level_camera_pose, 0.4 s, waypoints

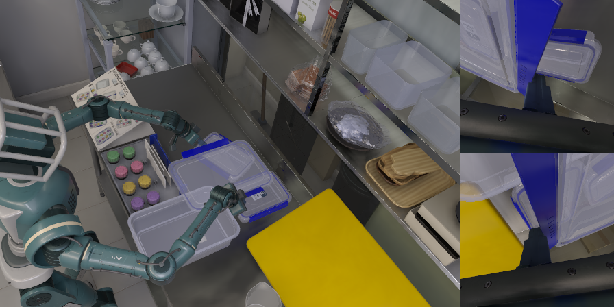R 194 1316 891, 45 77 45, -47 -22 85, 0. L 37 1319 1167, 64 75 15, -48 25 84, 0. Base. Camera 1508, 9 76 65, 99 -11 0
R548829473545577545453478585000 L509830542564575515452525584000 B500500500

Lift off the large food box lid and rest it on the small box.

R548829474546576546453477585000 L510830541565575514452525584000 B515509500
